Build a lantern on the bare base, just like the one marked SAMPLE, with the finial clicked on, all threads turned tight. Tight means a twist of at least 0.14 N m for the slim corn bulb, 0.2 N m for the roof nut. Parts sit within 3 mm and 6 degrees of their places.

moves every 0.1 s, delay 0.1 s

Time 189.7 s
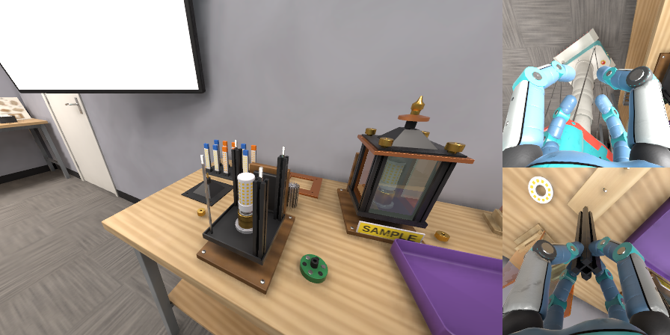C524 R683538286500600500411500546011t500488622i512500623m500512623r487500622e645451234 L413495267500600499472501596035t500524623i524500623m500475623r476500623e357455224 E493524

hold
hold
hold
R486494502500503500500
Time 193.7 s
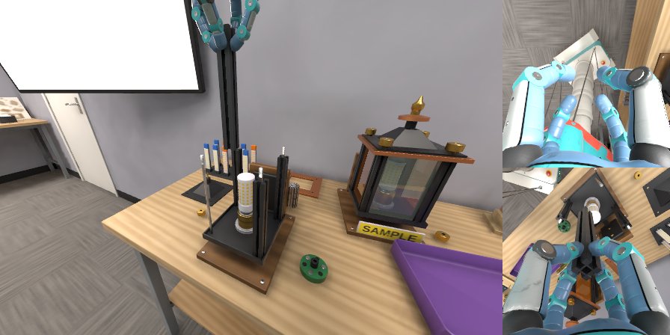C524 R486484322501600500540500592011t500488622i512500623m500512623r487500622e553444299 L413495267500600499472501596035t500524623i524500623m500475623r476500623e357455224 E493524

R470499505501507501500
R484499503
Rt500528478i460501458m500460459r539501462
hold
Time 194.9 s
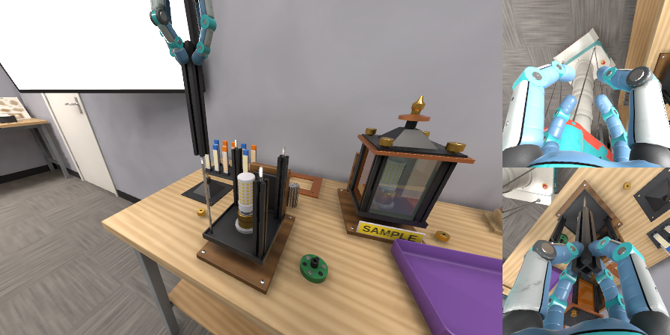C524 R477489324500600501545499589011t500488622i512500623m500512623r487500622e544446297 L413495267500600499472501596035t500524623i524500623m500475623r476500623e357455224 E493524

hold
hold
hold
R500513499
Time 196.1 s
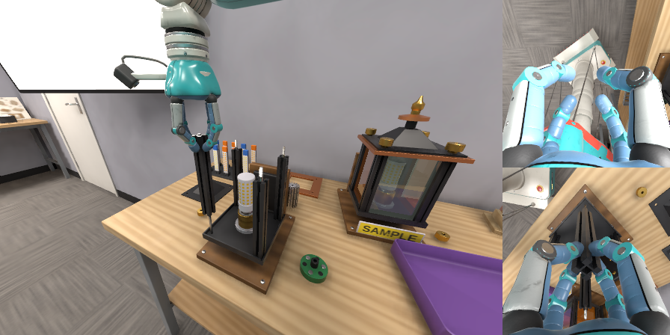C524 R477529324500600501545499589011t500488622i512500623m500512623r487500622e546466302 L413495267500600499472501596035t500524623i524500623m500475623r476500623e357455224 E493524

R500529500i460501458r539501462
R501519500i460501458r539501462
R501512500i460501458r539501462
R500505500i460501458r539501462
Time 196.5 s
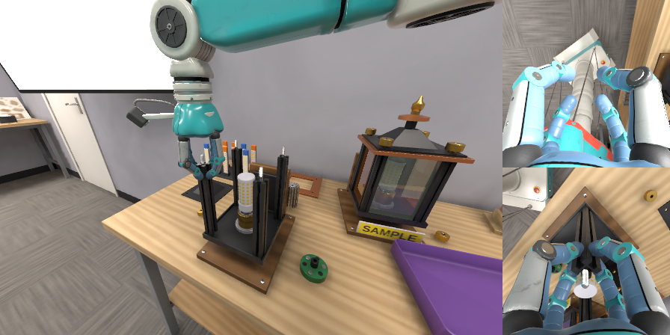C524 R477537324500600501545499589011t500488622i512500623m500512623r487500622e546472302 L413495267500600499472501596035t500524623i524500623m500475623r476500623e357455224 E493524

Ri460501458r539501463
Ri460501458r539502463
Ri460501458r539502463
R500501500t500522485i466501471m501466471r533501474
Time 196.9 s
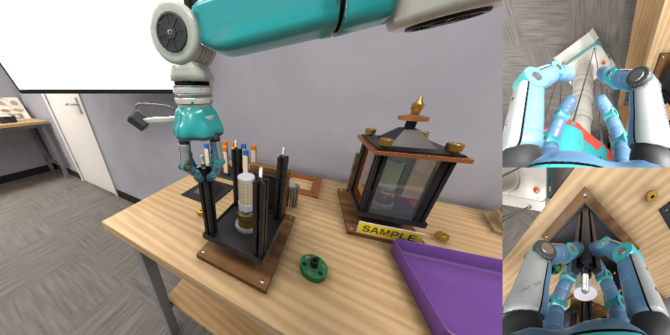C524 R477537324500600501545499589011t500488622i512500623m500512623r487500622e546472302 L413495267500600499472501596035t500524623i524500623m500475623r476500623e357455224 E493524

Rt500508496i486501493m500486493r513501494
Rt500499500i501500500m500501500r499500500
Rt500498500i501500500m500502500r498500500
Rt500498499i502500499
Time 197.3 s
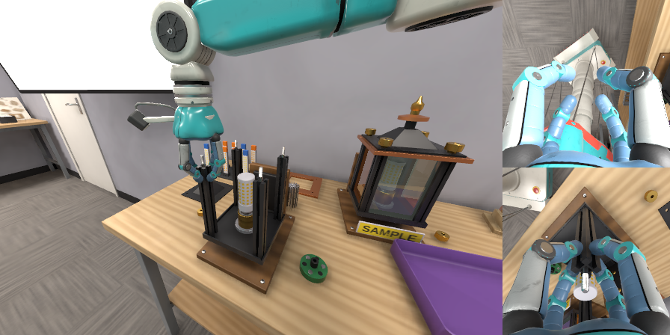C524 R477537324500600501545499589017t500485622i515500623m500515623r484500623e546472302 L413495267500600499472501596035t500524623i524500623m500475623r476500623e357455224 E493524

hold
R500499499t500497500i503500500m500503500r498500500
R500496499t500491501i510500500m500510500r491500500
R500492499t500491501i509500500r490500500
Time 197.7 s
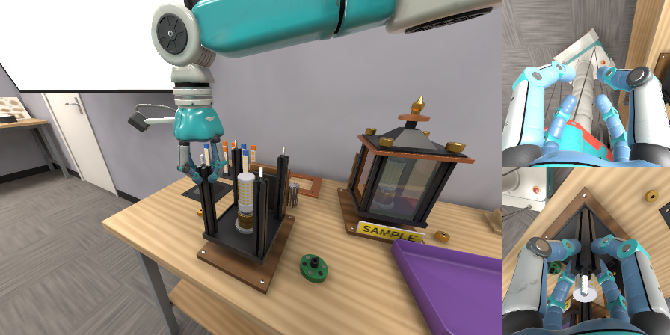C524 R477537324500600501545499589028t500479622i520500623m500520623r480500623e546472302 L413495267500600499472501596035t500524623i524500623m500475623r476500623e357455224 E493524

R500480499t500495501i506500500m500507500r493500500e501486500
R502468498m500503500r497500500
R513463494
R526466490
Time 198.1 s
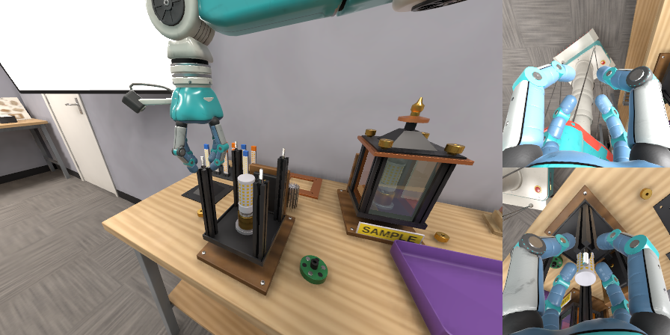C524 R480526323500600501545499589035t500476623i524500623m500524623r475500623e550465303 L413496267500600499472501596035t500524623i524500623m500475623r476500623e357456224 E493524

R540477487
R548492483e551489505
R551499482
R550499482
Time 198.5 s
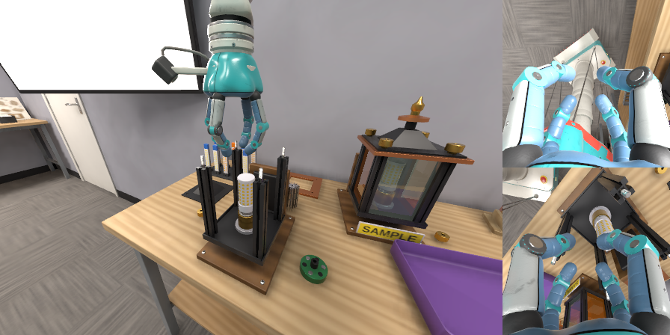C524 R499520316500600501545499589035t500476623i524500623m500524623r475500623e571459304 L413495267500600499472501596035t500524623i524500623m500475623r476500623e357455224 E493524

R551500482
R551503482
R551505482
R550507482500500499500
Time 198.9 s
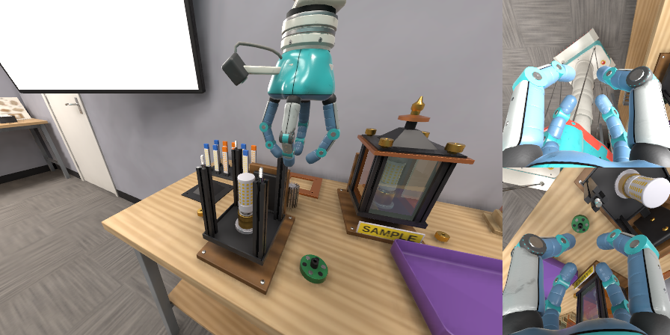C524 R525522307500600501545499589035t500476623i524500623m500524623r475500623e594459301 L413495267500600499472501596035t500524623i524500623m500475623r476500623e357455224 E493524

R550508482e548498480
R549508482
R550508482
R548507483
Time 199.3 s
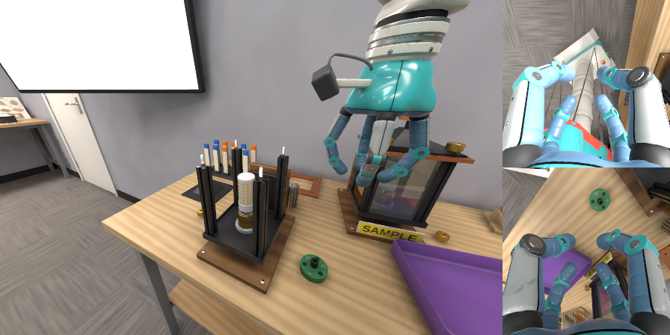C524 R544526300500600501545499589035t500476623i524500623m500524623r475500623e615459290 L413495267500600499472501596035t500524623i524500623m500475623r476500623e357455224 E493524

R540506485
R530504489
R516502494
R505500498
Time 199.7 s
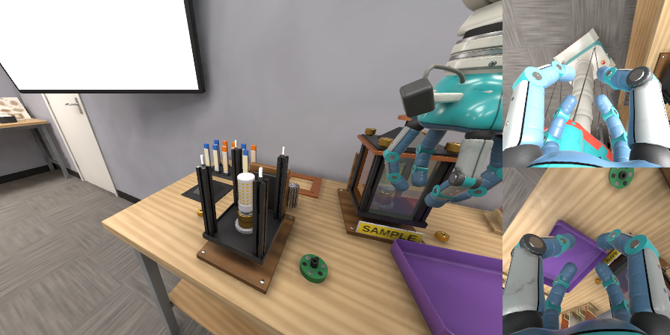C524 R558528295500600501545499589035t500476623i524500623m500524623r475500623e627458279 L413495267500600499472501596035t500524623i524500623m500475623r476500623e357455224 E493524

hold
hold
L500498499
R500493499e501503501 L500493499e499498502
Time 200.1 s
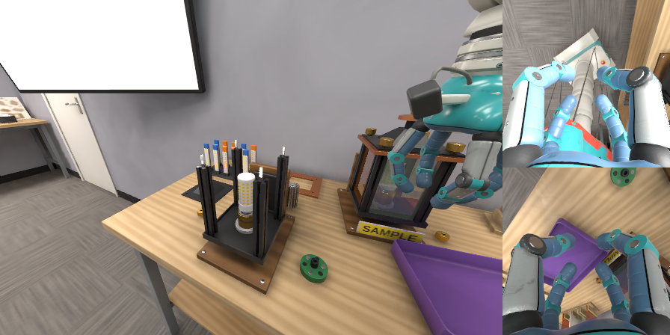C524 R558528295500600501545499589035t500476623i524500623m500524623r475500623e627458279 L413495267500600499472501596035t500524623i524500623m500475623r476500623e357455224 E493524

R500485500e503504501 L500485499e499494504
R500480500e503502500 L500480499e499489504
R501479499e502500500 L500479499e500487504
R501481499e502501500 L500481500e500489504
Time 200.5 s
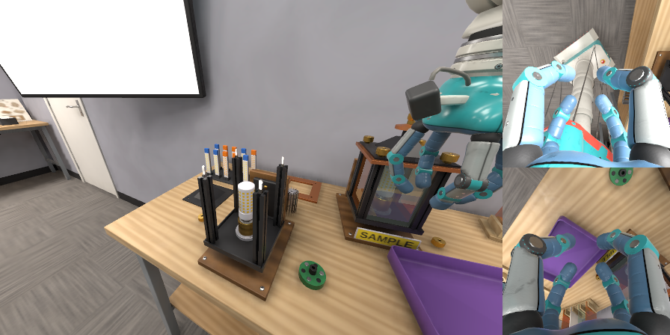C524 R558528295500600501545499589035t500476623i524500623m500524623r475500623e628468279 L413495267500600499472501596035t500524623i524500623m500475623r476500623e356460226 E493524

R500489499e502509500 L500489500
R500496500e501510500
hold
hold
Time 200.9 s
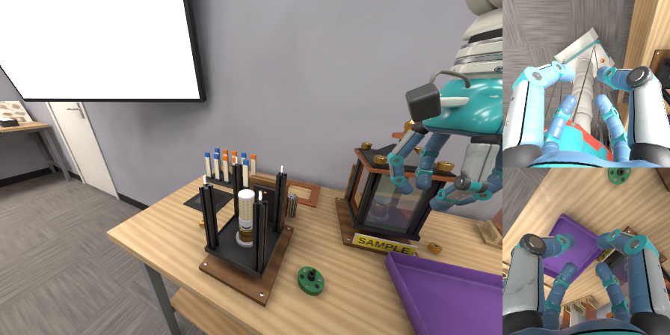C524 R558528295500600500545500589035t500476623i524500623m500524623r475500623e628472279 L413495267500600499472501596035t500524623i524500623m500475623r476500623e356460226 E493524

hold
hold
B500500502
B500500508
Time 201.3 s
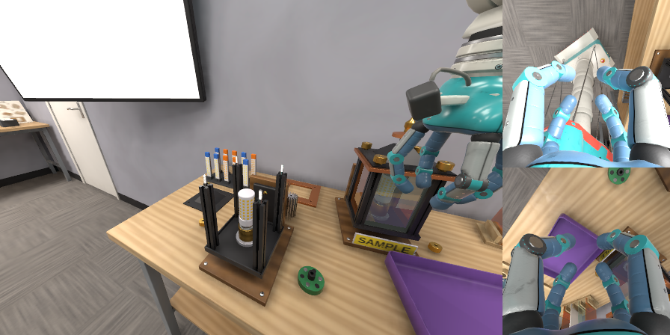C524 R558528295500600501545499589035t500476623i524500623m500524623r475500623e628472279 L413495267500600499472501596035t500524623i524500623m500475623r476500623e356460226 E493524

B499500516
B499500525
B499501533
R499499499 L500499498 B498502540
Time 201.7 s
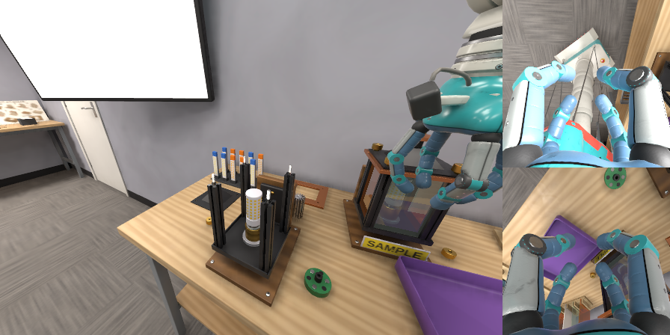C524 R557528295500600501545499589035t500476623i524500623m500524623r475500623e629472278 L413495267500600499472501596035t500524623i524500623m500475623r476500623e356460229 E493524

B498503546
B498504553
R500499500 B497505558
B497507565
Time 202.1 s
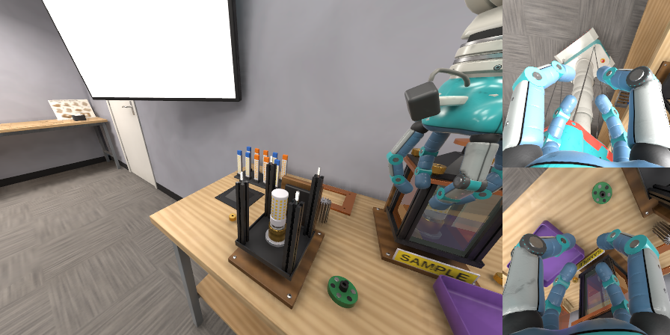C524 R557528295500600501545500589035t500476623i524500623m500524623r475500623e628472279 L413495267500600499472501596035t500524623i524500623m500475623r476500623e356460226 E493524

L499499499 B497508570
B497510573
R499499500 B497512577
B497514581
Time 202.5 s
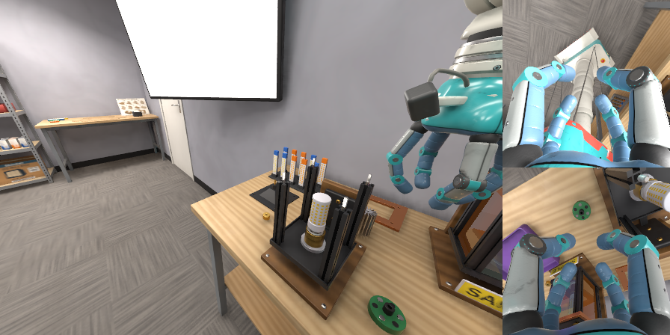C524 R557528296500600501545499589035t500476623i524500623m500524623r475500623e630472276 L413495267500600499472501596035t500524623i524500623m500475623r476500623e356460230 E493524

B497516581
B496518582
B496521582
B496523580
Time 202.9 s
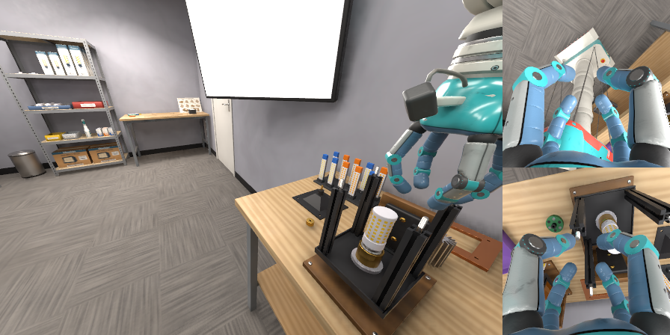C524 R557528296500600501545499589035t500476623i524500623m500524623r475500623e630472275 L413495267500600499472501596035t500524623i524500623m500475623r476500623e356460230 E493524

B496526577
L499499500 B495528574
B494530572
B494533568
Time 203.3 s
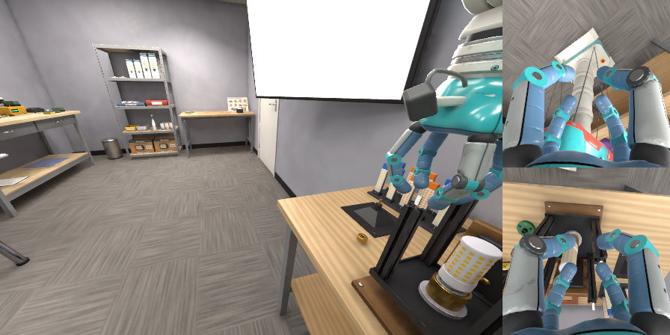C524 R557528296500600501545499589035t500476623i524500623m500524623r475500623e629472277 L413495267500600499472501596035t500524623i524500623m500475623r476500623e356459229 E493524

B494535567
B495537564
B496540556
B496542546
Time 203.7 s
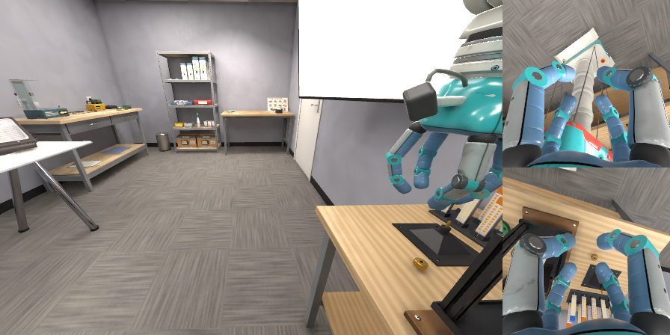C524 R557528296500600501545499589035t500476623i524500623m500524623r475500623e628472280 L413495267500600499472501596035t500524623i524500623m500475623r476500623e356459225 E493524

B496543545
R501498498 B497544553
B500545552
B502546541
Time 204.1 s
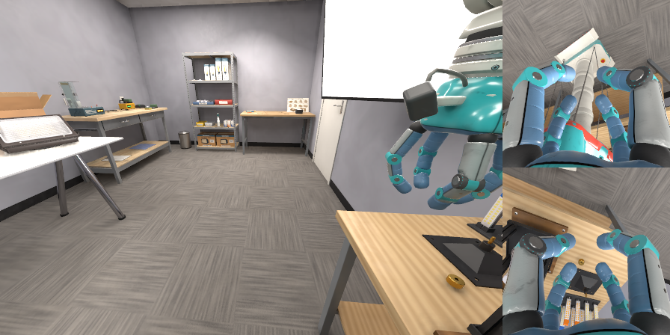C524 R557528296500600501545499589035t500476623i524500623m500524623r475500623e628472280 L413495266500600499472500596035t500524623i524500623m500475623r476500623e356460226 E493524

B504547526
R502499499 L502498501 B505547512
hold
hold
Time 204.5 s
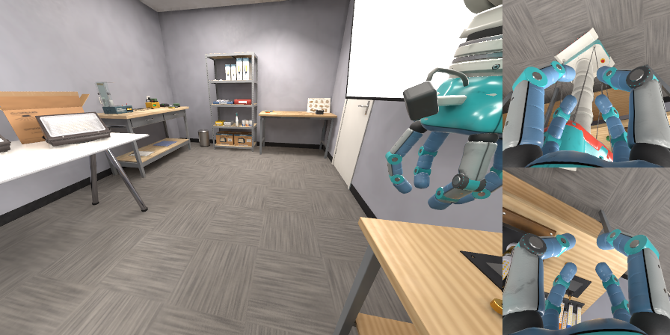C524 R557528295500600500545499589035t500476623i524500623m500524623r475500623e628472280 L413495267500600499472501596035t500524623i524500623m500475623r476500623e356460225 E493524

R500499499
L501499498
hold
hold
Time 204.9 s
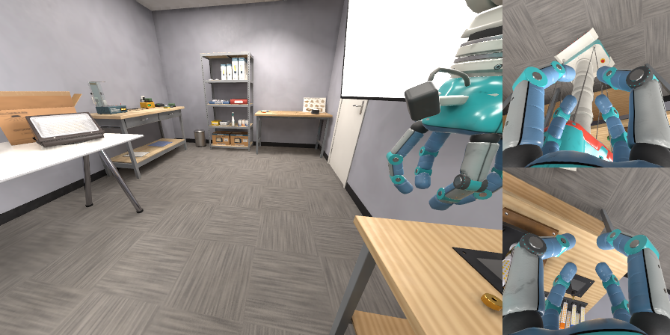C524 R557528295500600501545499589035t500476623i524500623m500524623r475500623e628472280 L413495267500600499472501596035t500524623i524500623m500475623r476500623e356460226 E493524

hold
hold
hold
hold
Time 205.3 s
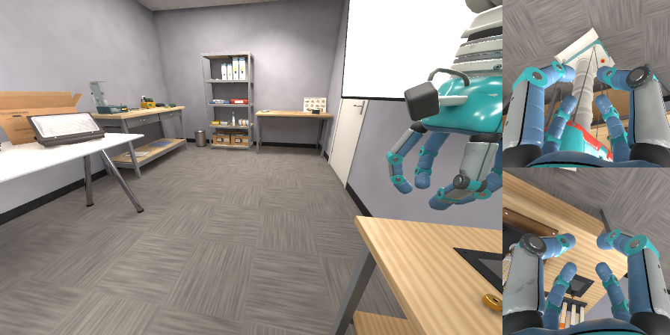C524 R557528295500600500545500589035t500476623i524500623m500524623r475500623e628472279 L413495267500600499472501596035t500524623i524500623m500475623r476500623e356460225 E493524

B499500498
B495500491
B492501473
B488501461
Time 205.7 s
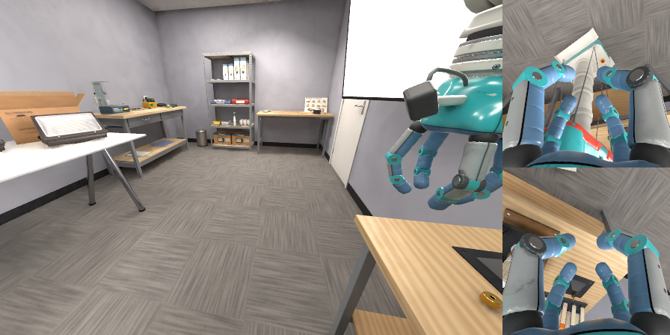C524 R557528295500600501545499589035t500476623i524500623m500524623r475500623e627472283 L413495267500600499472501596035t500524623i524500623m500475623r476500623e356460225 E493524

L501499502 B481500464
B475499457
R500497496 L500498497 B470498448
B466497436
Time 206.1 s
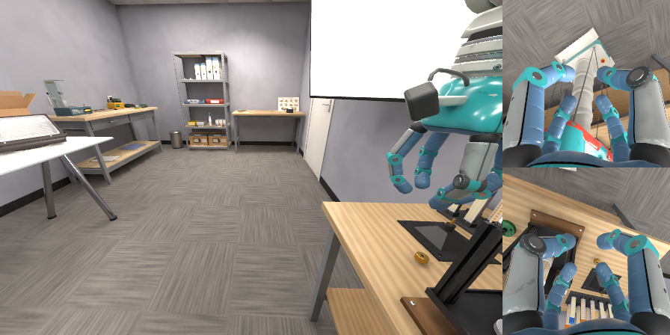C524 R557528295500600501545499589035t500476623i524500623m500524623r475500623e627472284 L413495267500600499472501596035t500524623i524500623m500475623r476500623e356460226 E493524

B463496425
R500500500 B461496414
R500499499 B459495405
L500499499 B459495400
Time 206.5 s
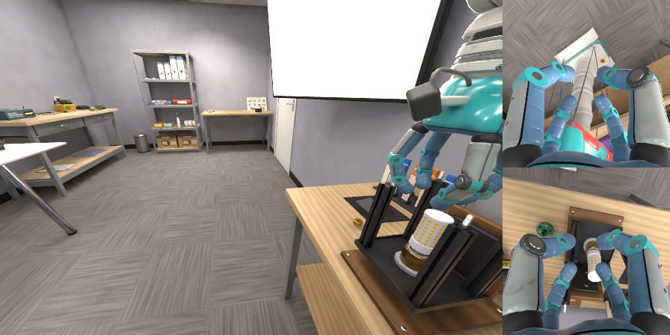C524 R557528295500600501545499589035t500476623i524500623m500524623r475500623e626472285 L413495267500600499472501596035t500524623i524500623m500475623r476500623e356460225 E493524

L501499500 B460493399
B462493398
R500499500 B465492402
B467491407
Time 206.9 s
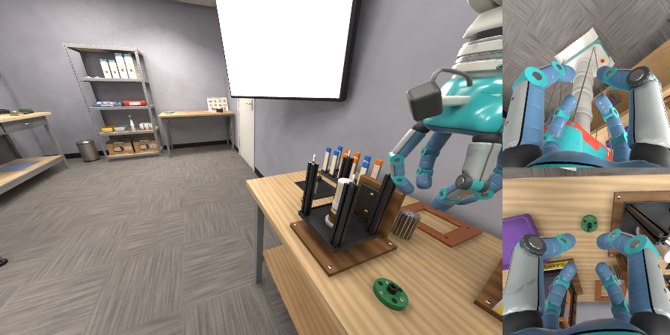C524 R558528295500600501545499589035t500476623i524500623m500524623r475500623e627472284 L413495267500600499472501596035t500524623i524500623m500475623r476500623e356460225 E493524

B472489417
B477488427
B484487437
R499499501 B490487446
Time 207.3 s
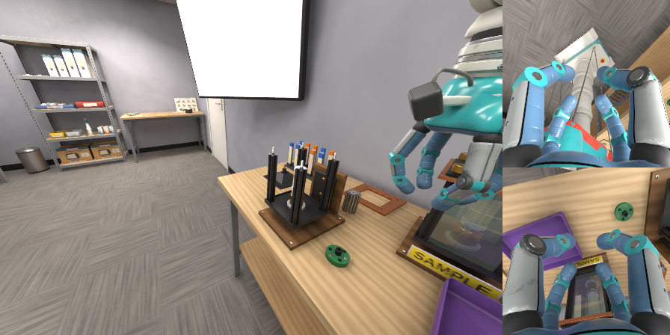C524 R558528295500600501545499589035t500476623i524500623m500524623r475500623e627472282 L413495267500600499472501596035t500524623i524500623m500475623r476500623e356460226 E493524

L499499500 B497486461
hold
hold
R498499500 L498499499
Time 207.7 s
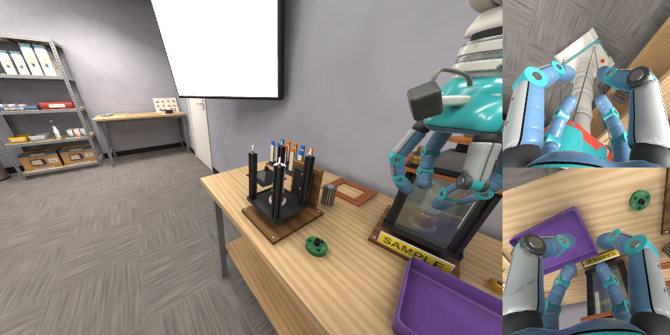C524 R557528295500600500545500589035t500476623i524500623m500524623r475500623e628472278 L413495267500600499472501596035t500524623i524500623m500475623r476500623e356460226 E493524

L499499496
hold
hold
hold
